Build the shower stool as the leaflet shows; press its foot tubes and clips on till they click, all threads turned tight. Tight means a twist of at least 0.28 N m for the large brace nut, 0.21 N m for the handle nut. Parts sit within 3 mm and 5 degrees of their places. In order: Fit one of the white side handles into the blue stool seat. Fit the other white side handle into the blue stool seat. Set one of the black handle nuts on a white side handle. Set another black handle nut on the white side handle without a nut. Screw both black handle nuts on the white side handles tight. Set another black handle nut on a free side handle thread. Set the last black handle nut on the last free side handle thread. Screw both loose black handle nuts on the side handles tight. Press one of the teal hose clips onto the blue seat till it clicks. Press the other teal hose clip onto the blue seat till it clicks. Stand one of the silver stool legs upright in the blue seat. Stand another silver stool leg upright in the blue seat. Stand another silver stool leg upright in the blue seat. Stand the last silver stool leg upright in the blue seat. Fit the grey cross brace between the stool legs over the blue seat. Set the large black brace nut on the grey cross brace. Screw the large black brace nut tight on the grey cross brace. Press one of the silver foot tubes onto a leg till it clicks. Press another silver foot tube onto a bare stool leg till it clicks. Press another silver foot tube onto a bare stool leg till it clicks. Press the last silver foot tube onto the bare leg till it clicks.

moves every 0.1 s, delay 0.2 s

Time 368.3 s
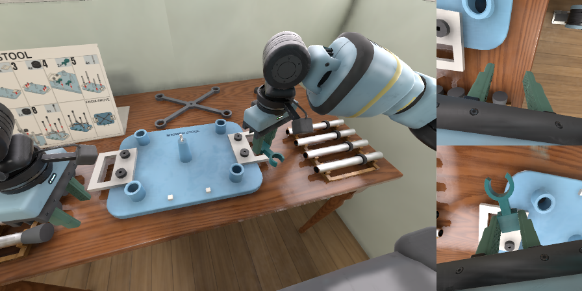C548 R521585322501600500415501447027e595546309 L429589286500600500514500401045e369536239

R452514475500516500500e457499511
R455524476500515500500
R459529479501514501500
R471530485501510501500
R484528492500506501500
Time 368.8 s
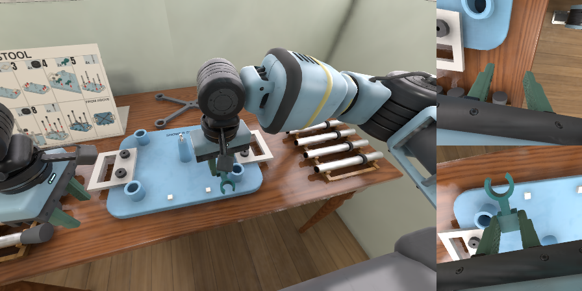C549 R497593309501600500404501474027e573547314 L429589286500600500514500401045e369536239

R494517497
hold
R500500500
hold
hold
hold
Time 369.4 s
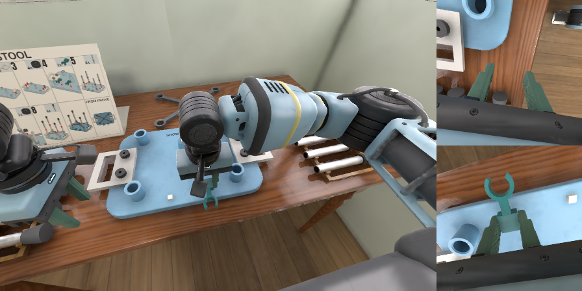C549 R492601306500600500402500479027e569551314 L429589286500600500514500401045e369536239

R500501500
R501503499
R501505499
R501506499
R500506500
R500506500
R500506500
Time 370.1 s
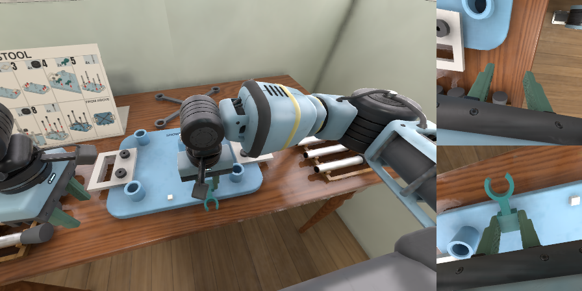C549 R493603306500600500402500479027e569553314 L429589286500600500514500401045e369536239

R500506500
R500505500
R500506500
R500507500
R500504500
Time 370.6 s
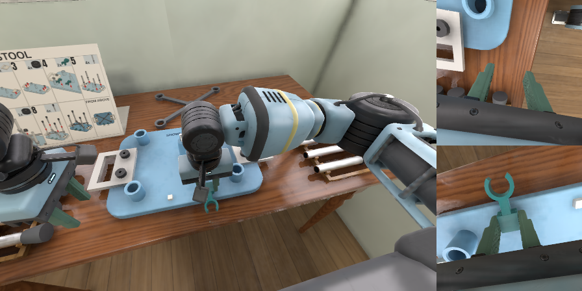C549 R493606306500600500402500479027e570554313 L429589286500600500514500401045e369536239

hold
hold
R501505500
R501507500
R501510500
R501513500
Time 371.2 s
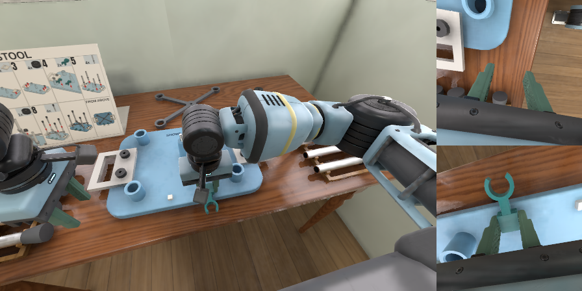C548 R492607307499600500402499479027e570555313 L429589286500600500514500401045e369536239

hold
hold
hold
hold
R501505500e499497500
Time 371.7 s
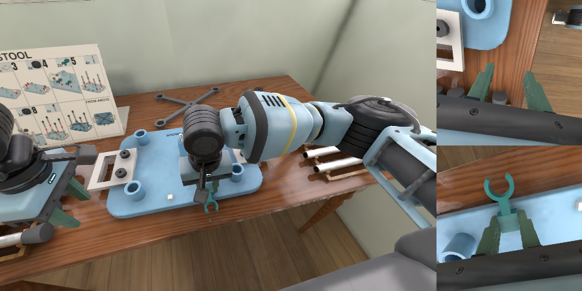C548 R492608307499600500402499479027e570555314 L429589286500600500514500401045e369536239

R500499500
R500497500
hold
hold
R500500500500500500500
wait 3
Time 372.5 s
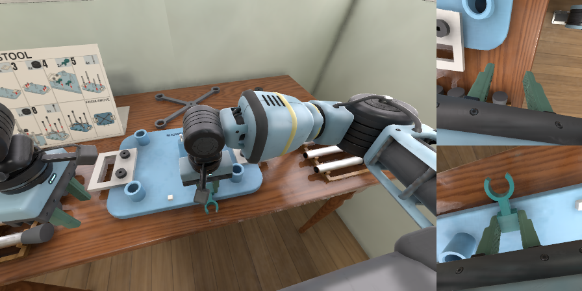C549 R492608306499600499402499479027e570555313 L429589286500600500514500401045e369536239

R500500500500500500518 L483501501500492500500
R501497500 L465501503500483500500
R503483501500502498500 L451502504500476500500
R509469505501505497500 L444502504500473500500
R526468515502512494500 L440502504500471500500
R544475523503521491500 L439502505500470501503e492501473
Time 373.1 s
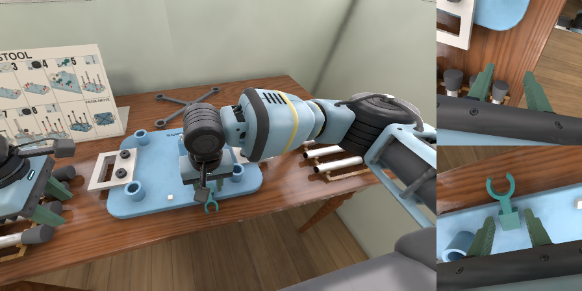C549 R493603307501600500402500481045e570551314 L413590288500600500540500408045e364538227

R553482528505525489500e532472497 L439503505500470501500e495500477
R555485529507526489500e532467494 L440503505500471501503e495501483
R556488529508526489500e530467492 L439503504500471501500
R556491530509527489500e528474491 L439502504500470501500
R556494530510526490500e528477489 L440502505500470501500
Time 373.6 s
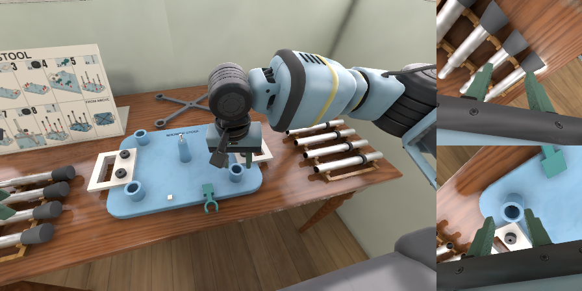C549 R518592320518598505404517521045e586537312 L381591290500600500582499443049e361539215

R557496530511526490500e525484489 L440502505500471501500
R557498529512525490500e523485489 L440502505500471501500
R556502529514524490500e518488490 L440503505501470501500
R555504530515524491500e518495491 L440505506501471501500
R556506529516524491500 L444508505500473501500
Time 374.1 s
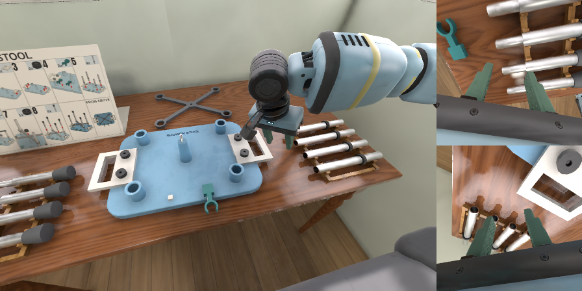C549 R548590336540591510429523567045e599528306 L348592292500600499600500494049e361540217

R555507529517522491500 L462516505500481501500
R553510528517521492500 L481524503500490501500
R545508523515517493500e509506496 L494518502
R535507518512513494500e506504497
R518503510507507497500e502501499 L500500501
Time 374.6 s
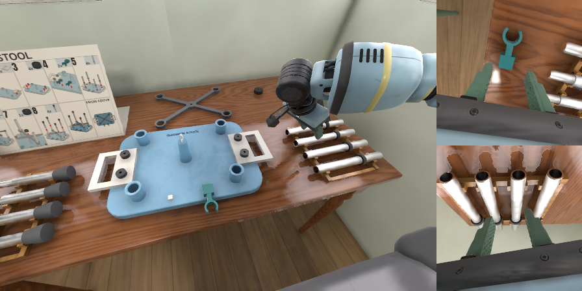C549 R577594352558580514467507594045e607531302 L327600293500600499596500530049e363542226

Re500500500
hold
hold
hold
R500500500
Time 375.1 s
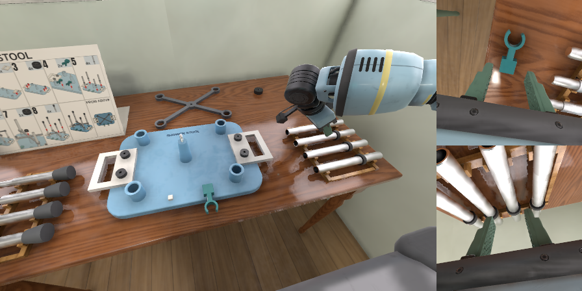C549 R583595355562577516476500597045e608531302 L327601293500600500596500529049e363542226

L501507498
L501521494
L501530493
L501529496
L501521499
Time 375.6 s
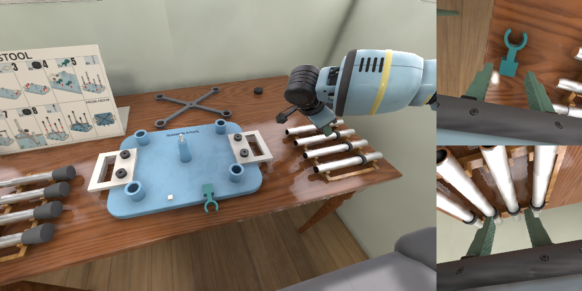C549 R583595355562577516476500597045e608531302 L328608292500600500596500529049e363545224

hold
L500502500
hold
L500500500500500500460
L500500500500500500460
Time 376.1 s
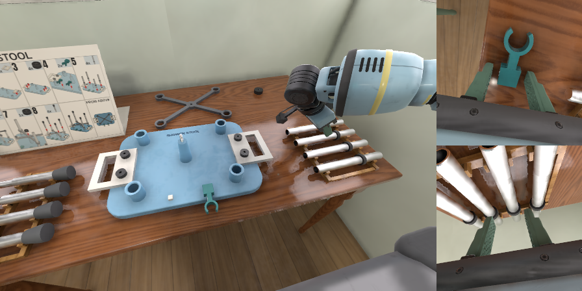C549 R583595355562577516476500597045e608531302 L328613291500600500596500529049e363547224

L500500500500500500460
hold
hold
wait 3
L507485500500505500500
L517470501500511500500
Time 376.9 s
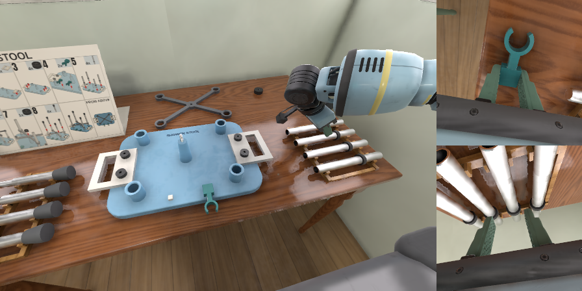C549 R583595355562577516476500597045e608531302 L328613291500600500596500529027e363547224

L534466503501523499500
L550470504500533499500
L558473505500538500500e497489491
L559473505500539500500
L560476504499539499500
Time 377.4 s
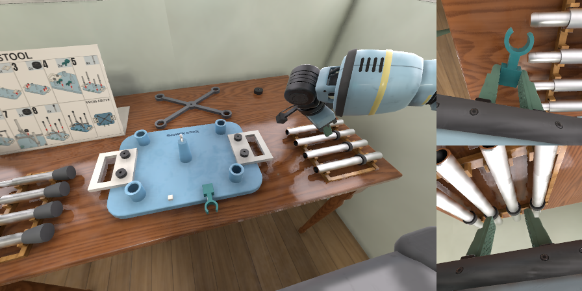C548 R583595355562577516476500597045e608531302 L348597293499600501599501484027e361541217

L561478505499540499500
L563483505499541499500
L563486505500542499500
L564490505500542499500e506493520
L564494505500541499500e508492524
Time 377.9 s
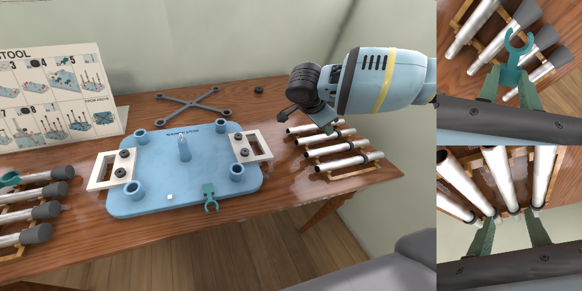C549 R583594355562577516476500597045e608531301 L380586295499600500561500421027e362537221

L563498505500541499500
L563502505500542499500
L563504505500542499500
L562505505500541499500e519497537
L562507505500541500500
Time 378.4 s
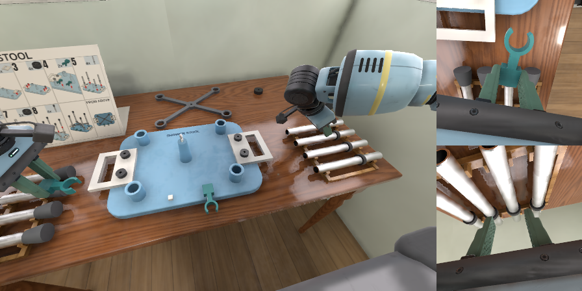C549 R583595355562577516476500597045e608531302 L414587299500600500488500401027e368537237

L563509505500541500500
L563511504500541499500
L562513505500541499500
L562514505500541499500e538505538
L559516505500539499500e541504535
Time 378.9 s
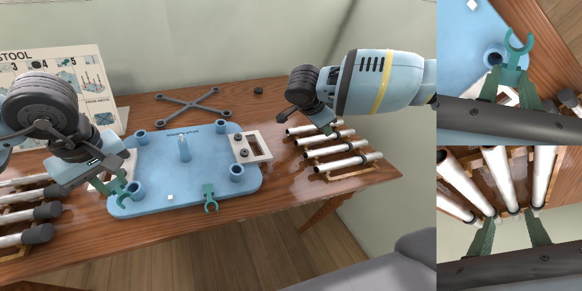C549 R583595355562577516476500597045e608531302 L448591301500600500422500437027e384538259

L545520503501529500500
L527523502501518500500
L512516501500509499500
hold
hold
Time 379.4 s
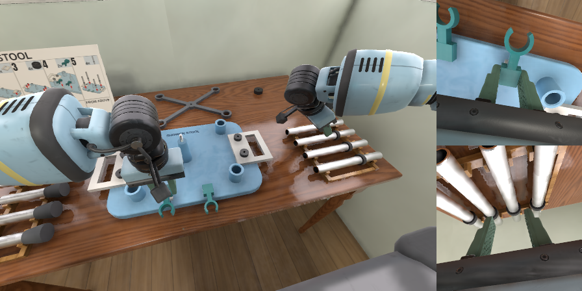C549 R583595355562577516476500597045e608531302 L468601303500600500402500479027e398542271

hold
hold
L500503499
L500505499
L500506499501500501500
L500505499
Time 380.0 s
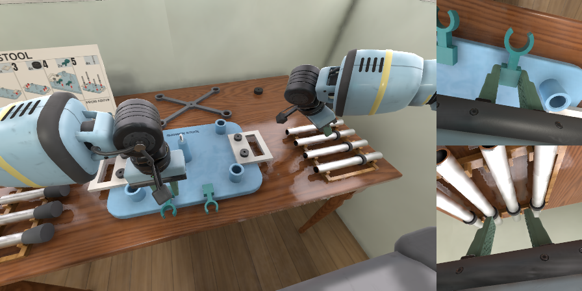C549 R583595355562577516476500597045e608531302 L468603303500600500402500479027e398543271

L500506499
L500506500
L500506500
L500505500
L500505500
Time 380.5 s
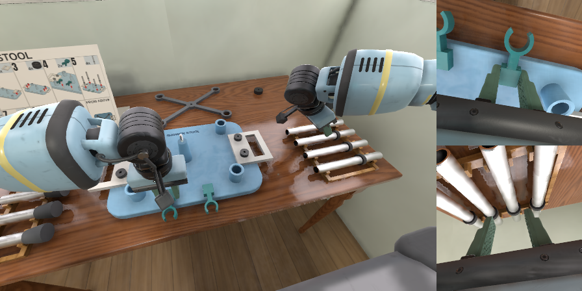C549 R583595355562577516476500597045e608531302 L468606303500600501402500479027e399545271

L500507500
hold
hold
hold
hold
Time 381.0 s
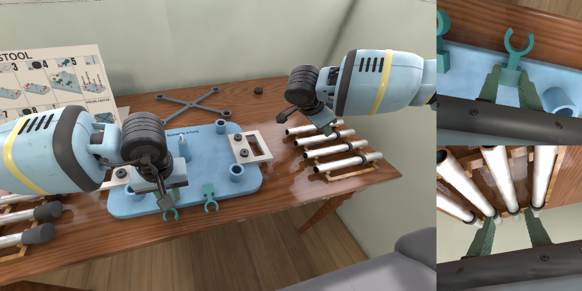C549 R583595355562577516476500597045e608531302 L468608303500600501402500479027e399546271

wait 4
L500504500
L500507500
L500510500
L500513500
hold
hold
hold
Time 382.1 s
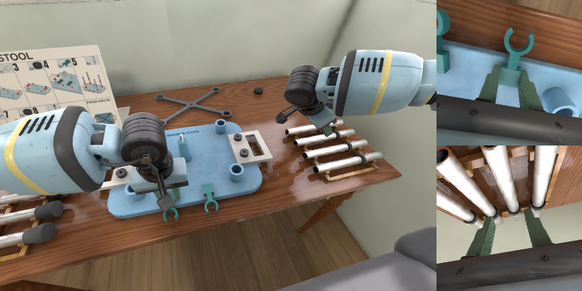C548 R583595356562577516476500597045e608532302 L468608303500600501402500479027e399546272

L500505499
L500499499
L500497499
hold
hold
hold
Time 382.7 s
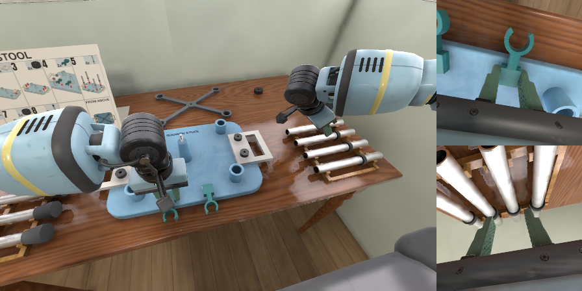C549 R583595355562577516476500597045e608531302 L468608303500600501402500479027e398546271

L500500500500500500500
hold
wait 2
R498503499 L500500499500500500518
R496504497 L499497499
R497503498 L496481500499499500500
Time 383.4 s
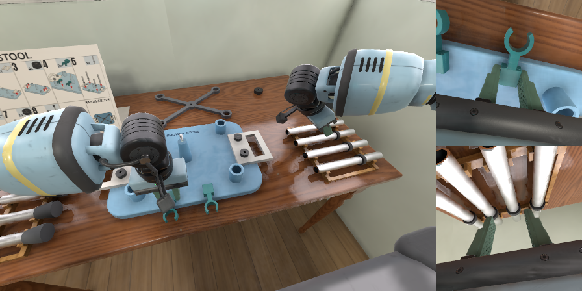C549 R583596355562577516476500597045e608532302 L468608303500600501402500479031e398546271

L489464501499497500500
L473459500500493500500
L455463499500489500500
L444470499499486500500
L440477500499485500500e463490464
